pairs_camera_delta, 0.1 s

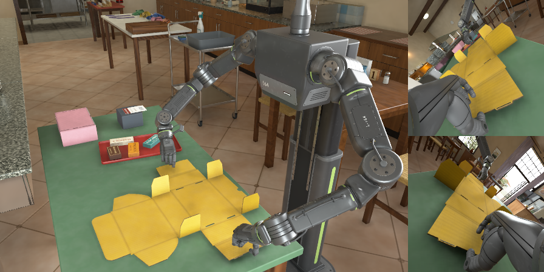R -133 125 1457, 4 94 34, 24 32 -92, 21, tips 13 15 94, 14 59 92, 5 37 62, -8 34 55, -18 33 50. L 122 336 1047, -9 84 54, 68 45 -58, 20, tips 13 -16 93, 14 -59 91, 5 -37 62, -8 -34 56, -18 -33 50. Base. Camera 796, 0 -89 -46

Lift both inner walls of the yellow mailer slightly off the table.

R: position x=+7 y=-16 z=-20 rotation rx=-0.8 ry=+0.2 rz=-0.2 grip=-15 thumb thumb_x=+2 thumb_y=+7 thumb_z=-4 index index_x=+0 index_y=+0 index_z=+0 middle middle_x=+0 middle_y=+0 middle_z=+0 ring ring_x=+0 ring_y=+0 ring_z=+0 little little_x=+1 little_y=+0 little_z=+0 | L: position x=-6 y=-26 z=+0 rotation rx=+0.8 ry=-0.6 rz=+0.1 grip=-14 thumb thumb_x=+2 thumb_y=-6 thumb_z=-3 index index_x=+0 index_y=+1 index_z=+0 middle middle_x=+0 middle_y=+0 middle_z=+0 ring ring_x=+0 ring_y=+0 ring_z=+0 little little_x=+0 little_y=+0 little_z=-1 | base forward=+0 left=+0 turn_left=+0.0
